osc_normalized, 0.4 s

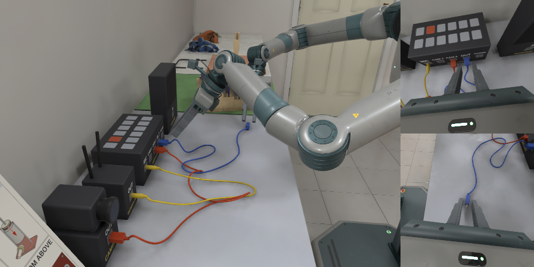R 584 -102 35, 9 61 -79, 99 -14 0, 27. L 810 144 92, 60 0 -80, 1 -100 0, 31. Base. Camera 617 1048 533, 12 -89 -44, -99 -13 0

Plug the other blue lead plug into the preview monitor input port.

[0.001, 0.004, -0.047, 0.002, 0.003, 0.002, 0.58, 0.000, 0.000, 0.000, 0.000, 0.000, 0.000, 0.52, 0.000, 0.000, 0.000]
